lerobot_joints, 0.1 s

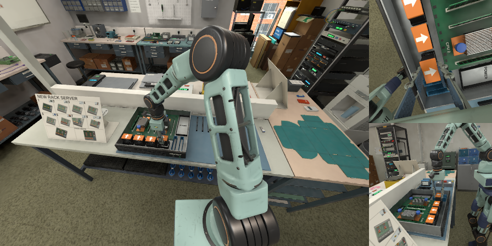R joints -11 37 27 105 -23 44 -31, 441 257 96, 0 0 -100, 99 -15 0, 37. Torso joints 441. Base. Head -1 47. Camera -1 133 697, 68 -1 -73, -2 -100 0
{"j1.pos": -10.8, "j2.pos": 36.8, "j3.pos": 27.4, "j4.pos": 104.9, "j5.pos": -23.3, "j6.pos": 44.0, "j7.pos": -30.9, "grip.pos": 27, "t1.pos": 441.3, "forward.pos": 0.0, "left.pos": 0.0, "turn_left.pos": 0.0, "pan.pos": -1.0, "tilt.pos": 47.0}

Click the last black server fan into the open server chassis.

{"j1.pos": -11.4, "j2.pos": 38.0, "j3.pos": 26.7, "j4.pos": 105.2, "j5.pos": -24.1, "j6.pos": 42.5, "j7.pos": -30.3, "grip.pos": 19, "t1.pos": 441.3, "forward.pos": 0.0, "left.pos": 0.0, "turn_left.pos": 0.0, "pan.pos": -1.0, "tilt.pos": 47.0}
